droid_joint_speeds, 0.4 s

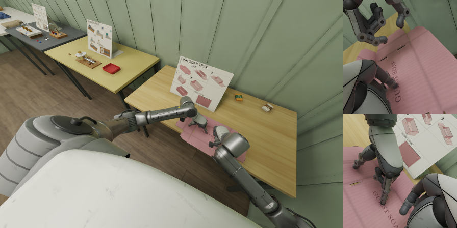R joints 17 28 -56 123 1 -81 47, 482 -68 883, 2 -2 -100, 94 34 2, 18, tips 16 27 122, 17 75 124, 7 47 80, -11 43 72. L joints 29 27 -47 98 61 -65 -36, 539 43 813, 1 -1 -100, -7 100 -1, 77, tips 8 14 132, 17 -111 135, 7 -47 81, -11 -44 71. Torso joints 834. Base. Camera 115 33 1523, 52 27 -81, 46 -89 0

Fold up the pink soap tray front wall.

[-0.57, -0.24, -0.37, -0.37, -1.50, 0.64, 0.62, 0.83, 0.000, 0.000, 0.000, 0.000, 0.000, 0.000, 0.000, 0.000, 0.000, 0.000, 0.000, 0.000, 0.00, 0.00, 0.00, -0.01, 0.00, 0.00, -0.01, 0.41, 0.000, 0.000, 0.000, 0.000, 0.000, 0.000, 0.000, 0.000, 0.000, 0.000, 0.000, 0.000, 0.002, 0.000, 0.000, 0.000]
